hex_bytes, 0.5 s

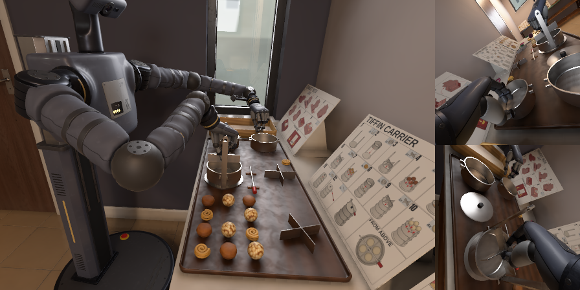R 34 355 744, 11 98 -13, 73 0 68, 0, tips 15 37 124, 16 55 125, 7 45 62, -10 42 56, -22 42 51. L 214 374 1100, 11 93 -36, -28 38 88, 20, tips 15 -29 125, 24 -64 125, 6 -65 125, -10 -40 66, -21 -39 60. Base. Camera 454, 1 39 92, 100 -3 0

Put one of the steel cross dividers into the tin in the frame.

84F80EA057CC8078E6FFF800800800800800800800800800800800800800800800800800800800800800CA4800800800800800800800800800800800800800800800800800800
